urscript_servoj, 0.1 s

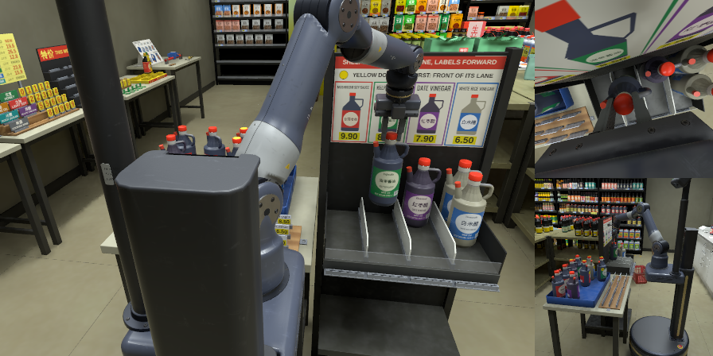R joints 37 40 63 7 67 -40, 531 -324 300, 20 0 -98, 0 -100 0, 31. Torso joints 575. Base. Camera -478 -140 642, 89 16 -44, 16 -99 -2
servoj([0.6497, 0.7006, 1.1045, 0.1299, 1.1713, -0.6917])
rq_move(184)
set_torso([0.575])
set_base([0.000, 0.000, 0.0000])

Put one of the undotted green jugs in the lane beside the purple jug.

servoj([0.6501, 0.7221, 1.0650, 0.1309, 1.1865, -0.6908])
rq_move(255)
